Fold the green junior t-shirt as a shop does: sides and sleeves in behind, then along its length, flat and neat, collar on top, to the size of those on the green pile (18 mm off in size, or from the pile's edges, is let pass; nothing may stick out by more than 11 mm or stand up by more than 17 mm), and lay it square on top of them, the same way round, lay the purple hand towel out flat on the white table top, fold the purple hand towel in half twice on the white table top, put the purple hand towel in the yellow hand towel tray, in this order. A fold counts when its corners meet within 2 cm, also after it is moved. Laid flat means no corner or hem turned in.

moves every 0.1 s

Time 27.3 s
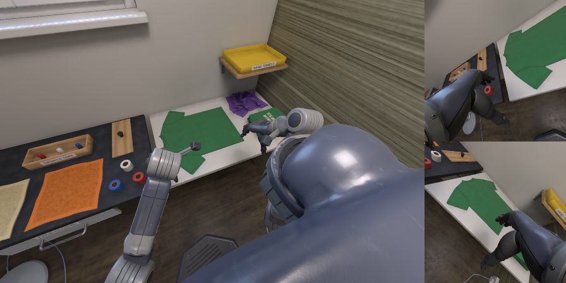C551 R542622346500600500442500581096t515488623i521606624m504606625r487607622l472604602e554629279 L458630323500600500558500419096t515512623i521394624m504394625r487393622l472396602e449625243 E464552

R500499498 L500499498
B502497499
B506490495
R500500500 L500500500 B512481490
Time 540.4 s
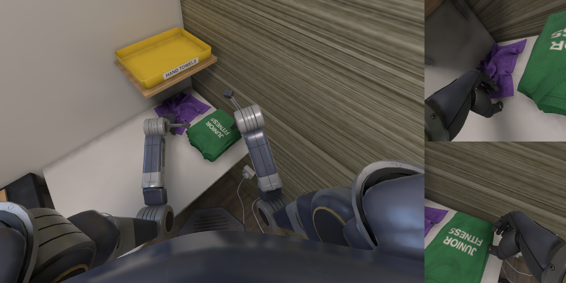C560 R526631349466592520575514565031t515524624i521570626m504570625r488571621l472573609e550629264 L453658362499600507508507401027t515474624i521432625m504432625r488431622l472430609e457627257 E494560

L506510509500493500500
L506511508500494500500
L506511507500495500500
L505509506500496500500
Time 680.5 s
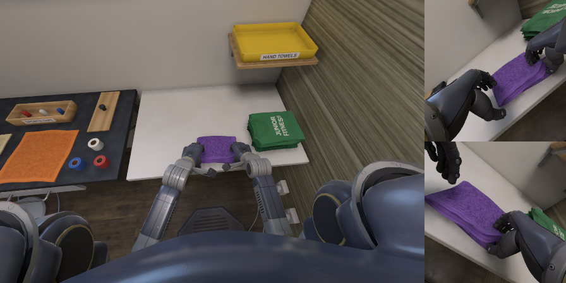C559 R527670330491599509485489598047t516521625i521583625m505583625r487583621l472585609e548623223 L487657322513598516489517402062t515491625i521415625m504415625r488414621l472412609e450625216 E494560

hold
Rt500499500
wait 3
R500498499499500500500t499493500m499500501
R500496499497500499500
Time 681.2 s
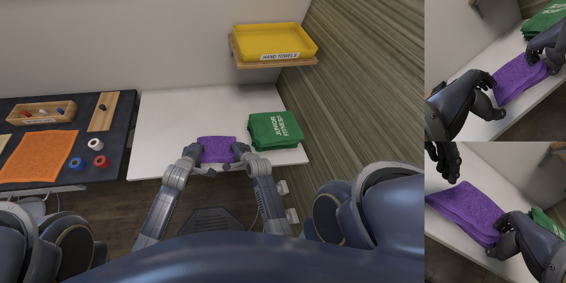C559 R527670330491599509485490598052t516516625i521583625m504583625r487583621l472585609e548623223 L487657322513598516489517402062t515491625i521415625m504415625r488414621l472412609e450625216 E494560

R500495500496500499500i500499500
R501494499496500500500
R501493498496500500500
R500492498496500499500
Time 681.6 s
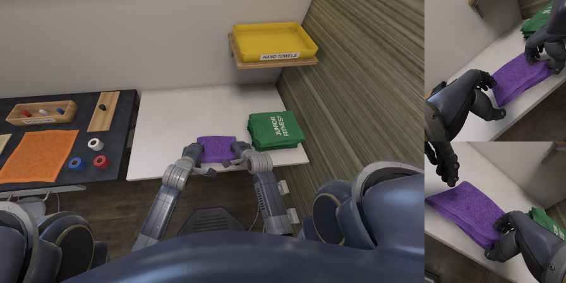C559 R527668329492600503485496599057t515511625i521583625m504583626r487583621l472585609e549624226 L487657322513598516489517402062t515491625i521415625m504415625r488414621l472412609e450625216 E494560

R499492496496500499500
R499493494496500499500
R500494492495500499500
R500496491495500499500
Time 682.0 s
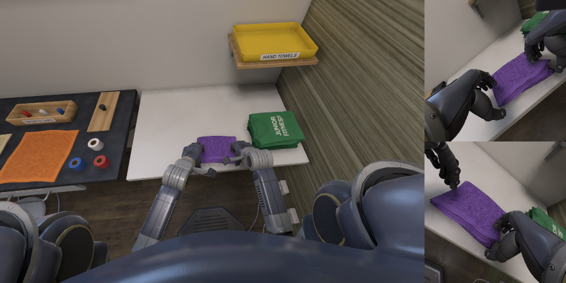C559 R527665327494600496485503599057t515511625i521582625m504583626r487583621l472585609e549625228 L487657322513598516489517402062t515491625i521415625m504415625r488414621l472412609e450625216 E494560

R500500492
R500505492
R500508494
R500508497
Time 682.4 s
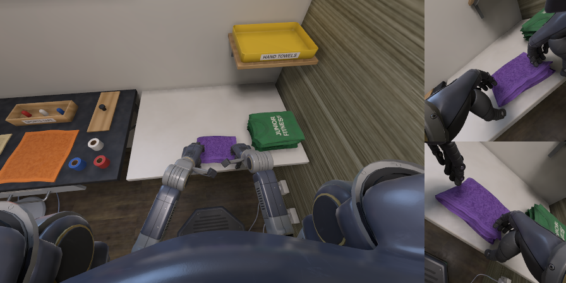C559 R527667324494600494485505599057t515511625i521582625m504583626r487583621l472585609e549624226 L487657322513598516489517402062t515491625i521415625m504415625r488414621l472412609e450625216 E494560

R500507498
R500506499
R500504499m501500499e496500500
Ri500501500
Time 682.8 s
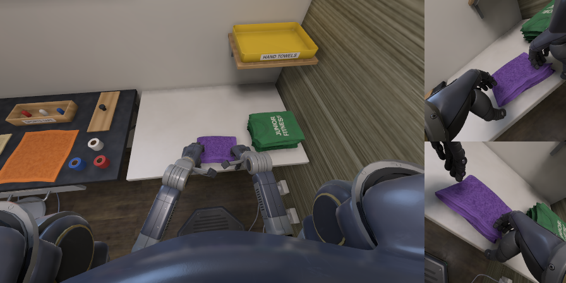C559 R527669324494600494485505599057t515511625i521582625m504583625r487583621l472585609e548624225 L487657322513598516489517402062t515491625i521415625m504415625r488414621l472412609e450625216 E494560

hold
hold
R500498499
R500495499
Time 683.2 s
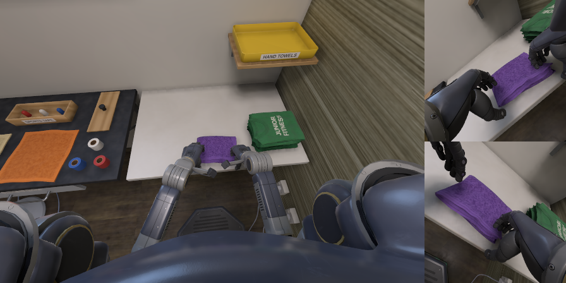C559 R527668324494600494485505599057t515510625i521583625m504583625r487583621l472585609e548624225 L487657322513598516489517402062t515491625i521415625m504415625r488414621l472412609e450625216 E494560

R500494499m500500501
R500493499
R500491497
R500491495
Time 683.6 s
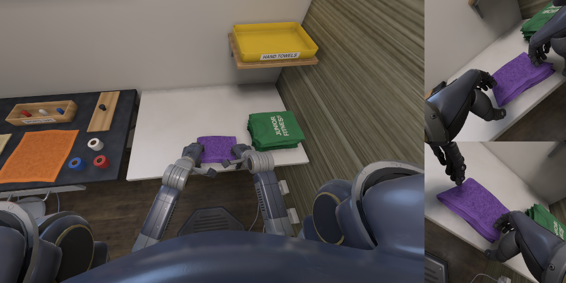C559 R527665323494600494485505599058t515510625i521583625m504583626r487583621l472585609e548624225 L487657322513598516489517402062t515491625i521415625m504415625r488414621l472412609e450625216 E494560

R500495492
R500499490
R500503491
R500506493
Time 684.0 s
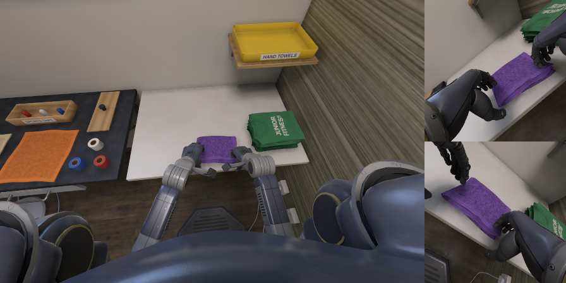C559 R527665319494600494485505599058t515510625i521583625m504583626r487583621l472585609e547622221 L487657322513598516489517402062t515491625i521415625m504415625r488414621l472412609e450625216 E494560

R500508496
R500508498
R500507499
R500505499
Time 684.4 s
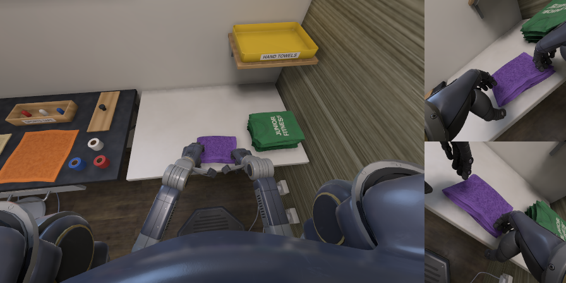C559 R527668319494600494485505599057t515510625i521583625m504583626r487583621l472585609e547622220 L487657322513598516489517402062t515491625i521415625m504415625r488414621l472412609e450625216 E494560

R500503499
hold
Ri500499500m499500500
hold
Rm499500499
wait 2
R501498499
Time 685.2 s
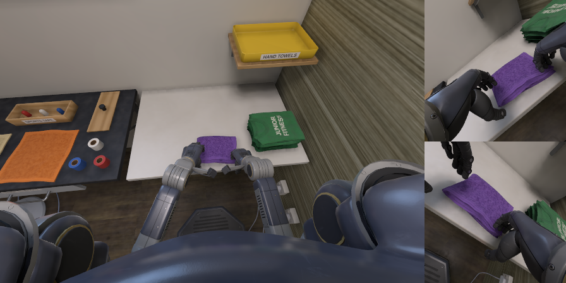C559 R527669319494600494485505599057t515510625i521583625m504583624r487583621l472585609e547621220 L487657322513598516489517402062t515491625i521415625m504415625r488414621l472412609e450625216 E494560

R501494500i501500500m500500501
R500491500
R500490501500499500500
R500490503501498500500
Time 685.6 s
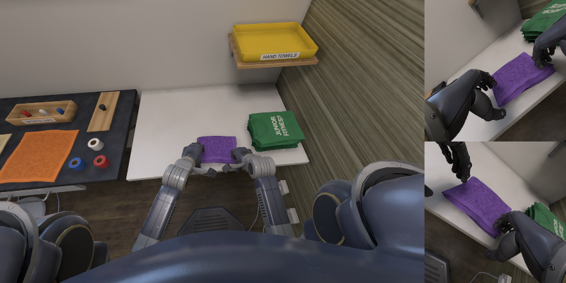C559 R527665319494600494484505599057t515510625i522583625m504583625r487583621l472585609e547622220 L487657322513598516489517402062t515491625i521415625m504415625r488414621l472412609e450625216 E494560

R500490505502498501500i499500500
R499491507503498501500
R499492508503498500500
R500494508502498500500
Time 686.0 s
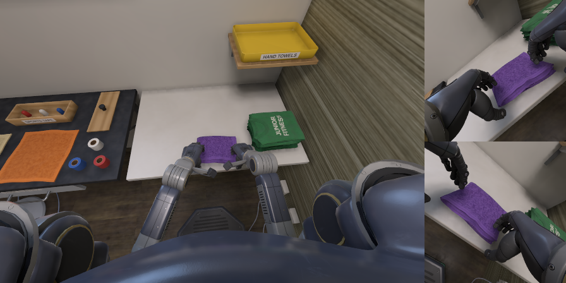C559 R527661323494600498481501598057t515510625i521583625m504583625r487583621l472585609e548623223 L487657322513598516489517402062t515491625i521415625m504415625r488414621l472412609e450625216 E494560

R500496507501498501500
R500498504
hold
hold
hold
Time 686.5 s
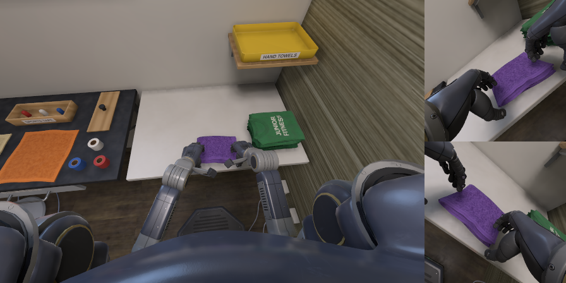C559 R527661324493600498479501598057t515510625i521583625m504583625r487583621l472585609e548624225 L487657322513598516489517402062t515491625i521415625m504415625r488414621l472412609e450625216 E494560

R501500496500501500500
R502501492499503499500
R502502490499504499500
R502503490498504500500
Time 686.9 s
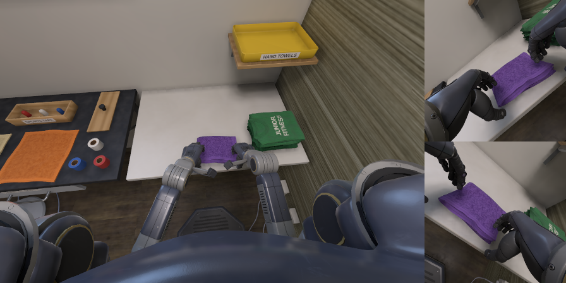C559 R528661322494600497483502599057t515510625i521583625m504583625r487583621l472585609e548623222 L487657322513598516489517402062t515491625i521415625m504415625r488414621l472412609e450625216 E494560

R502504490498504500500
R502506490498504500500
R501507491498503500500
R501509493499502499500
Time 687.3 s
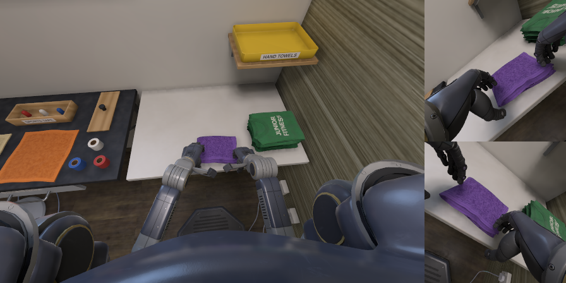C559 R529664318493600494489505599057t515510625i521583625m504583625r487583621l472585609e547621219 L487657322513598516489517402062t515491625i521415625m504415625r488414621l472412609e450625216 E494560

R501510495
R500510496500501500500
R500509497
R500508498
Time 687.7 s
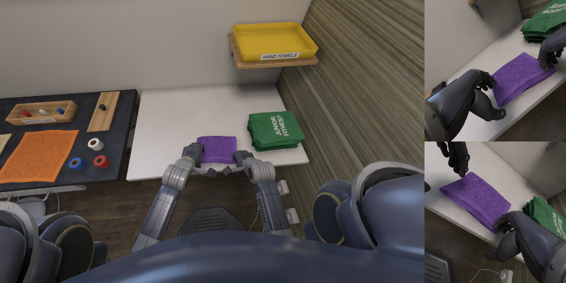C559 R529668316494600494490505599057t515510625i521583625m504583625r487583621l472585609e547620217 L487657322513598516489517402062t515491625i521415625m504415625r488414621l472412609e450625216 E494560

hold
hold
hold
hold
R500497499i501500500
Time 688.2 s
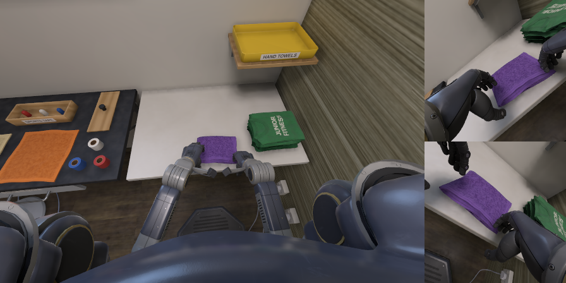C559 R529669316494600495490505599058t515510625i521583625m504583625r487583621l472585609e547620216 L487657322513598516489517402062t515491625i521415625m504415625r488414621l472412609e450625216 E494560

R500493500m501500500
R500490501500499500500
R499489502500498500500i500499500
R499489504501497500500
